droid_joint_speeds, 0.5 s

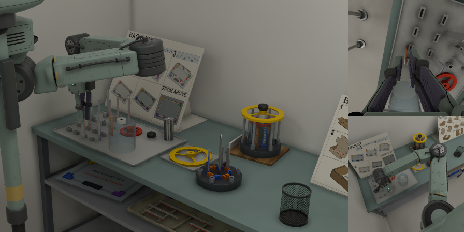R joints 43 97 -93 131 -86 83 -18, 561 139 91, 0 -1 -100, 96 28 0, 13. Torso joints 587. Camera -604 -1301 827, 70 61 -37, 67 -75 2

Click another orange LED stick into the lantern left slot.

[0.00, -0.01, -0.03, 0.01, -0.04, -0.02, 0.03, 1.00, 0.000]
